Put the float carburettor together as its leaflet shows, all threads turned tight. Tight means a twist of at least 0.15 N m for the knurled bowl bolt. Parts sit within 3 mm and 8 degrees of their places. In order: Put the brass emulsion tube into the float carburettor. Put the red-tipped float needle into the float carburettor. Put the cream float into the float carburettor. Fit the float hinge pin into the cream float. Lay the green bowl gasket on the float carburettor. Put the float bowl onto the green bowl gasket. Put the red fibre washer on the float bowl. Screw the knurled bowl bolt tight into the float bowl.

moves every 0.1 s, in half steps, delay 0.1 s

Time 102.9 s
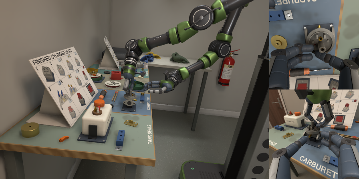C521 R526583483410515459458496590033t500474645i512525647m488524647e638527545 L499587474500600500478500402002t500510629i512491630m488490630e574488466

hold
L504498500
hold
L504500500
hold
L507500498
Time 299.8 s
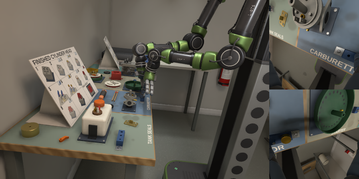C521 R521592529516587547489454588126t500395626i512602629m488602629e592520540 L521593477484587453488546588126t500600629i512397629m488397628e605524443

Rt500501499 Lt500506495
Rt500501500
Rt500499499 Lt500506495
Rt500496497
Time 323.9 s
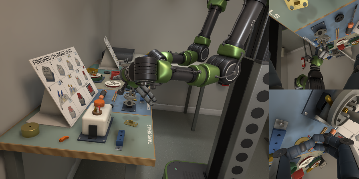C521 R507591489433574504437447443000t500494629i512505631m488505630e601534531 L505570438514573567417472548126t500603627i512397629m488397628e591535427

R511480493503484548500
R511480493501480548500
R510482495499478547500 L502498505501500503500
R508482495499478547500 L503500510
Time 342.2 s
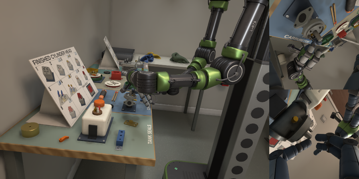C521 R505579470419483444554442439009t500485630i512511631m488511631e616538543 L508577465507563577434445551126t500603627i512397629m488397628e599537434

R543430529t500500499i500503500m500503500
R547422533
R544428530
R536442524
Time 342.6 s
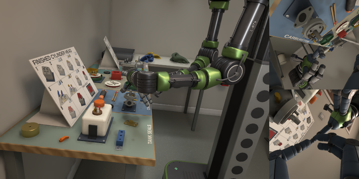C521 R510570474419483444554441439013t500484630i512514631m488514631e624538550 L508577465507563577434445551126t500603627i512397629m488397628e599537434

R526460516
hold
hold
R504494501
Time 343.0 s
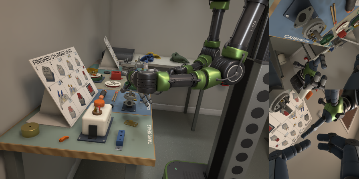C521 R515562477419483444554441439013t500485629i512514631m488515631e629538555 L508577466507563577434445551126t500603627i512397629m488397628e599537434

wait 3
Rt500497503i500502502m500502502
Rt500485512i500515511m500514511
Rt500463518i500536518m500536518
Rt500450514i500549514m500549514
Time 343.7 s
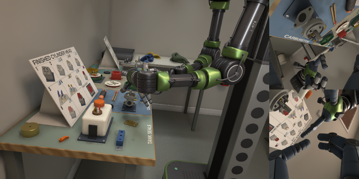C521 R515562477419483444554441439021t500480634i512518635m488518634e629538555 L508577466507563577434445551126t500603627i512397629m488397628e599537434

Rt500457504i500543504m500544504
Rm500526498
Rt500489497i500512497m500512497
Rm500505499
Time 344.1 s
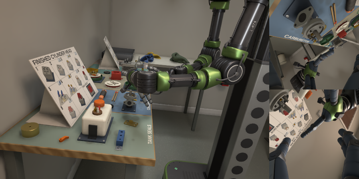C521 R515562477419483444554441439123t500429647i512569648m488569648e629538555 L508577465507563577434445551126t500603627i512397629m488397628e599537434

hold
R502494501 L502494501
R502480501e500482500 L502480501e498482499
R502462501e500464500 L502462501e498464499
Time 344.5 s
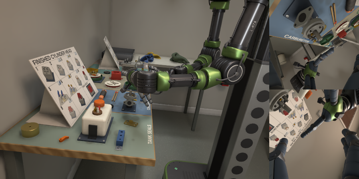C521 R515562477419483444554441439126t500425645i512573646m488574647e629538555 L508576465507563577434445551126t500603627i512397629m488397628e599537434

R502448501e500448500 L502446501e498448499
R504444501e498442499 L502444501e496442499
R504452501e498448499 L504452501e496448499
R502468501 L502468501
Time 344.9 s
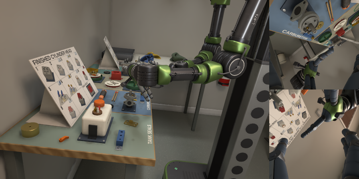C521 R515554477419483444554441439126t500425645i512573646m488574647e629532556 L508569465507563577434445551126t500603627i512397629m488397628e599531434

hold
hold
R502496501 L502496501
hold
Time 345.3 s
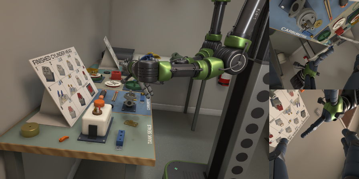C521 R515552477419483444554441439126t500425645i512573646m488574647e629527555 L508566465507563577434445551126t500603627i512397629m488397628e599527434

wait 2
R503500516495500490500t500503501i500498501m500498501 L505496491499508508500
R503502531487498478500t500509503i500493502m500493502 L509494482497516518500
R505504553478496462500t500504501i500498501m500497501 L511494470494526534500
R505504570470496450500t500513504i500489503m500490503 L517492461493534547500
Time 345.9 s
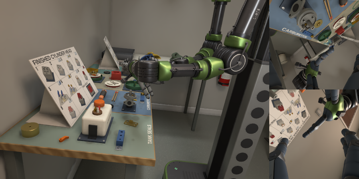C521 R515552478418485445551438441126t500428646i512571647m488572647e631527556 L509566464507564577437443553126t500603627i512397629m488397628e598527434

R507504582463496441500t500501498i500498499m500498499 L518492458491536557500
R507502588458500437500 L517494460492536566500
R508502591455500434500t500497497i500501498m500501498 L515496465495532571500
R510504598452504428500t500501499i500498499m500499499 L516496470496528580500
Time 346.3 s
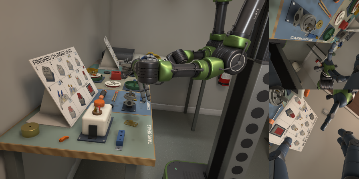C521 R515554490416500445531417454115t500434647i512566648m488566648e639526559 L511565458503568573464432565126t500603627i512397629m488397628e597526432

R512504605447508420500t500504499i500497499m500497499 L516498470496526588500
R511504611443514414500t500504500i500496500m500497500 L517498472497522599500
R512502614440518411500t500504500i500496500m500496500 L516500476496518606500
R512502616442524412500t500503500i500496500m500496500 L516500480498514608500
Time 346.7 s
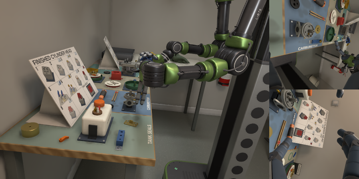C521 R516556507417520447491403477110t500437645i512563647m488564647e645525554 L512565453482567572506427569126t500603627i512397629m488397628e600527432

R510504619443532412500t500504500i500496500 L513502483498510608500
R509508623445538413500t500504500i500496500m500496500 L512502485496508607500
R507510629447546414500t500505500i500495500m500496500 L512502485492506606500
R509512634449552421500t500505500m500496500 L513500477479506601500
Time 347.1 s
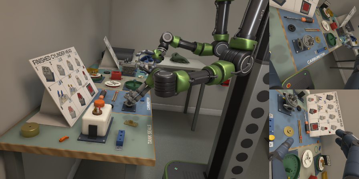C521 R517557523423538449452412506102t500440646i512559647m488560647e636527546 L513565451456552573544441568126t500603627i512397629m488397628e607528434

R510514637450558430500t500505500i500495500m500496500 L517498466463506593500
R511516639451564443500t500504500i500495500m500496500 L522496453444506581500
R511516639454568453500t500505500i500495500m500496500 L526492443427506569500
R511516639457574456500t500504500i500495500m500496500 L529492436414508553500
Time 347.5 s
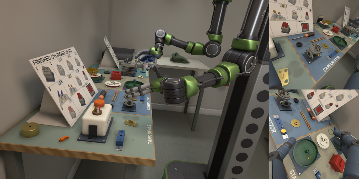C521 R519559546429557457429448548090t500446645i512553647m488555647e625528546 L515565446435531569569486571126t500603627i512397629m488397628e611528436

R510514638461578455500t500505500i500495500m500496500 L529490430403510540500
R509514634463582450500m500496500 L528490427398514528500
R508512627466584442500t500504500i500496500m500496500 L526490424395518518500
R507512618468582437500t500503500m500496500 L526490424396524510500
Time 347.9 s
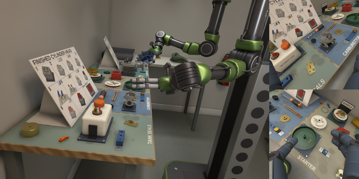C521 R520562567430566472447478582080t500452645i512547647m488551647e620528549 L519565435428543555570537561126t500603627i512397629m488397628e619528441

R503510610471580431500t500504500i500496500m500495500 L527490423395530505500
R503508604472578427500m500495500 L527490423399538500500
R503508599475578424500t500504500i500496500m500495500 L528490421401546495500
R503508599477580425500i500496500m500495500 L526492420406554488500
